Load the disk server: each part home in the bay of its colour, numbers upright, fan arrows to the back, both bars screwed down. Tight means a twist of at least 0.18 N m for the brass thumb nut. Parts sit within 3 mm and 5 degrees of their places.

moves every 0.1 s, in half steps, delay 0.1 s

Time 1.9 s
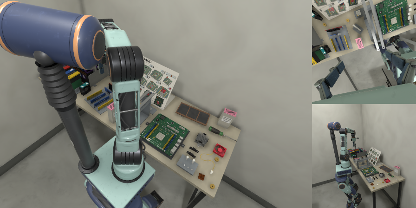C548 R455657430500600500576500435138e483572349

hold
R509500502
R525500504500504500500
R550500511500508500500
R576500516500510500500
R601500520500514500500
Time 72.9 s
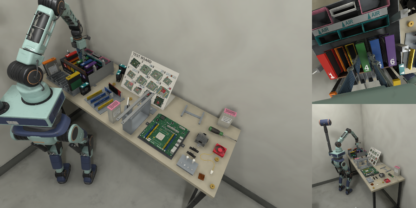C548 R374715551500600500583500444026e380589484

R501536498e503516512
R501536498e503516512
Re503514510
hold
hold
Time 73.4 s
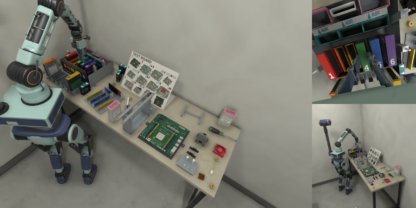C548 R374715551500600500583500444026e380590484

R501524498
R501512498
R501504498
R501502498500500500510
R501500498500500500507
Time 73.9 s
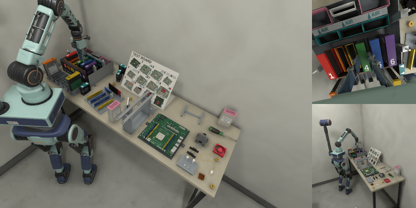C548 R374715551500600501583500444026e380589484

hold
hold
hold
hold
R501486498
R501468498
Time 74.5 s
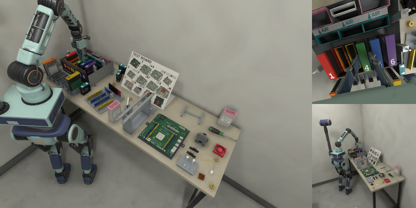C548 R374715551500600501583500444032e379589483

R502442497498494499500
R497426498500480500508
R480428497500454500500
R462434493500430500500
R448452492500416500500e505486481
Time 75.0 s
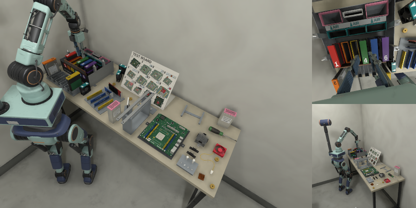C548 R372700551500600501591500460039e379583477

R439468490498412499500e506492489
R439484488498414499500
R437490489500410500500
R440496489499410502500
R442498490499412502500
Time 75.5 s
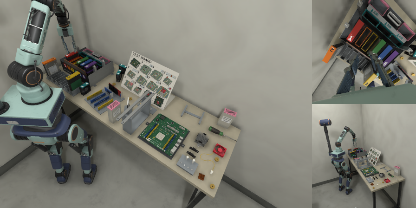C548 R356691548501600501592499540041e379580474

R441500492500414500500
R440500489500414500500
R441502487500412500500e508518516
R442504490500412500500
R442504490500412500500
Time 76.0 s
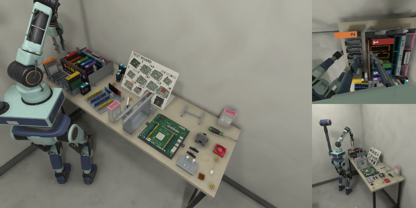C548 R340691545500600500530500595041e380583477

R437504489500412500500
R437508489500414500500
R437514489499416502500
R437520489499422502500
R445526490500432500500e491534534
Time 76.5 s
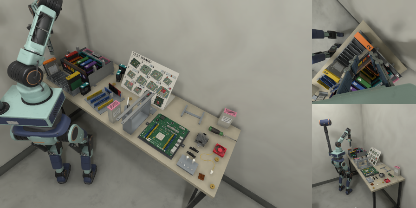C548 R323693542500600500450500587041e378589483

R461534492500448500500
R478540496500462500500
R491534498500480500500
R497524498
R500512500502500501500
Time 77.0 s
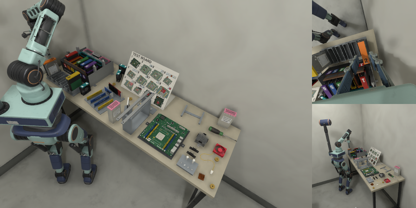C548 R314702540501600499417501556041e376597491

hold
R500500500500500500500
R500500500
hold
hold
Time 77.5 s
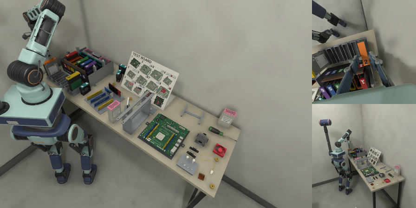C548 R313704540500600500417500556041e376597491

R502512501
R500526503
R499540502499500502500
R502544501
R502538501
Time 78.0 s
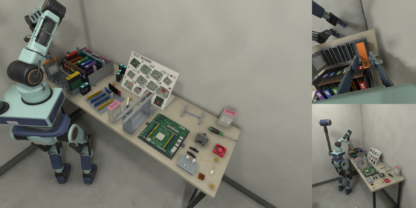C548 R314710541500600499417500556041e376600493

R500524500
R498512499
hold
R500500500
R502500501502500501476
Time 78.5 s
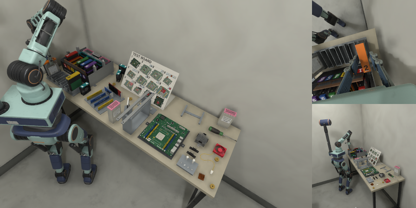C548 R314715541500600499417500556041e375602495

hold
hold
hold
hold
hold
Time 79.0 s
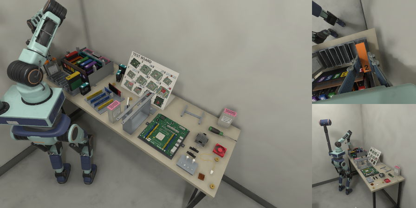C548 R314715541499600500417499556026e376602495

hold
hold
R498484499
R498466499
R500434500e508474481
R502406501e508466473
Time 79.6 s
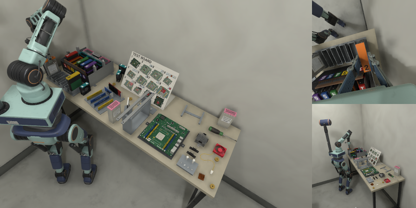C548 R314710540499600500417500556026e376601494

R502390501500506500500e506456467
R500388500500514500500
R503406502500536500500
R506424505500558500500
R512440507500568500500
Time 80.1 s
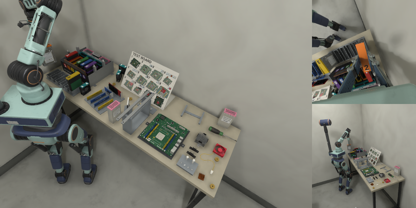C548 R314684541499600499430500571026e376589485

R518450509501570498500
R523456513501570498500
R526460513498570499500e494482482
R529466515500568500500
R532474517500568500500
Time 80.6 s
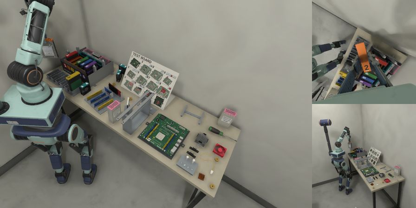C548 R320672544499600499490500599026e373581478

R532478517500568500500
R534482519500570500500
R535486517501568498500
R536490518500568497500
R535492520500568500500
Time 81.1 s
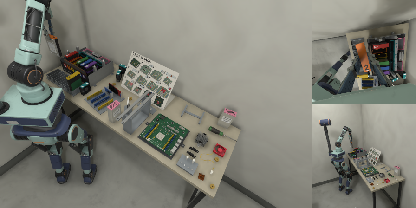C548 R329668549500600500552500585026e371578474

R535494520500568500500e502502501
R538494520500568500500
R539496518500570500500
R538498520500570500500
R538496520501568498500
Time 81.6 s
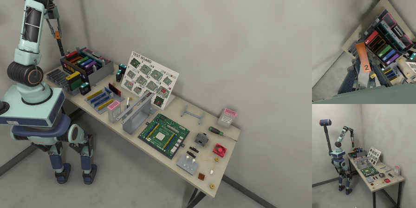C548 R339667555499600500594501535026e371578474

R540496521500568500500
R543496523500570500500
R546502523500570500500
R546508523500566500500
R536522518501558498500
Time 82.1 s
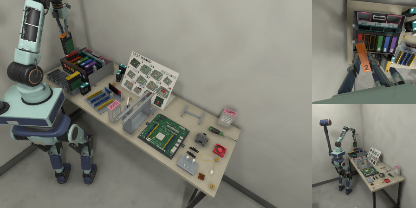C548 R351668561499600500595501470026e370580477

R526542513501548498500
R512556507500526500500e508520519
R504562501e512520520
R501550498500500500500
R498528499
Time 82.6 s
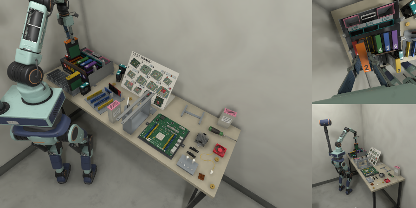C548 R356682563500600500583500444026e371584481

R498508499
hold
hold
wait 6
R501502498498502499500
R502512501500502497500
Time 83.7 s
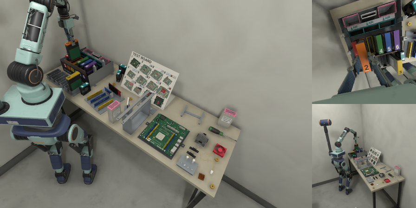C548 R355685563500600500583500444026e371585482

R502520501
R500522500
R500524497
R498526499
R500534500
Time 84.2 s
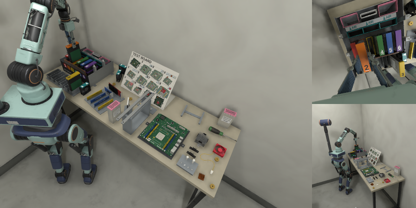C548 R356691564501600500583499444026e371587484

R500544500
R500552500
R501554498
R501554498
R500552500
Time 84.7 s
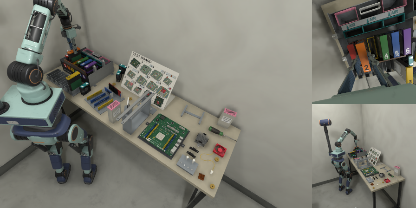C548 R356704564501600500583499444026e371592488

R498542499
R500528497
R501520498
R501522498
R500528500e504518511
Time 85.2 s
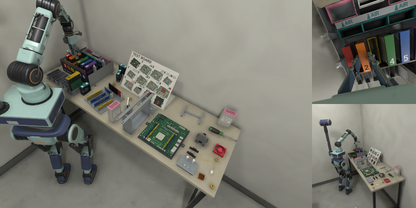C548 R356715564501600500583499444026e371597492

R500534500e504518511
R501536498e503514510
R501534498498500499500e501514508
hold
hold
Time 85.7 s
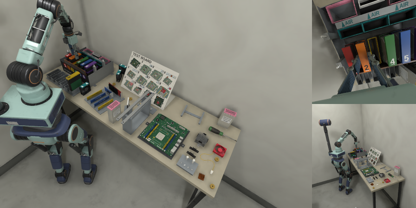C548 R356715564501600501583500444026e371598493

R501522498
R501510498
R501502498
R501500498498500499510
R501498498498500499507
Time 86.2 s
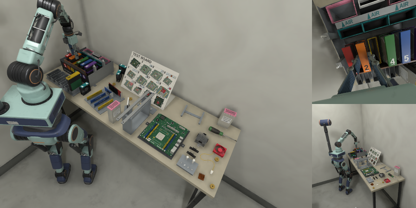C548 R356715564501600501583499444026e372597492

hold
hold
hold
hold
R497484500
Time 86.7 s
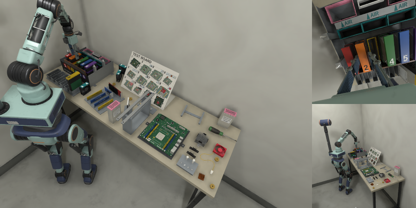C548 R356715563502600500583499444032e371597492

R497468500
R497446500
R503442492500500500508
R509450472
R513466444
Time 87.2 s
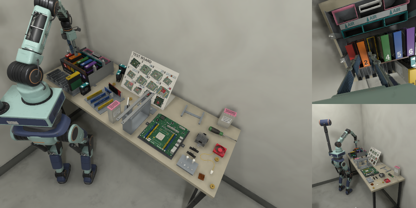C548 R356705563502600500583499444034e371592488

R519484414499500502500
R525496393
R528500380e515440423
R526498379499498502500
R527500381
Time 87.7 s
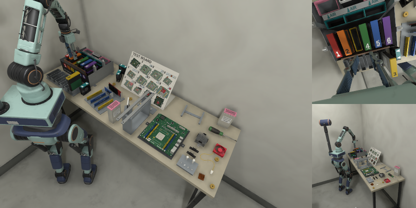C548 R361700539501600501583499444041e374576471

R527500381
R524500392
R521500408
R517502430
R510504455
